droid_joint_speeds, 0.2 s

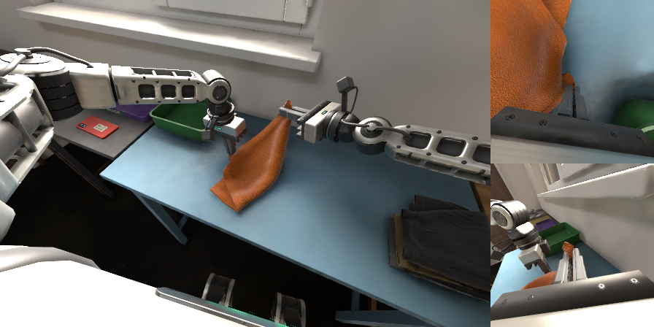R joints 77 38 -99 98 -47 -5 -55, 542 17 932, 51 83 -22, 85 -53 0, 5. L joints 82 37 -99 86 89 -70 31, 490 160 797, 0 -13 -99, 31 94 -12, 3. Torso joints 366. Base. Head 14 52. Camera 113 18 1232, 60 15 -78, 25 -97 0

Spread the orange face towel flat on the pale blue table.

[0.02, 0.13, 0.03, 0.10, 0.00, 0.10, 0.01, 1.00, 0.12, 0.03, 0.05, 0.12, 0.02, -0.15, -0.06, 0.97, 0.000, 0.000, 0.000, 0.00, 0.00, 0.00]
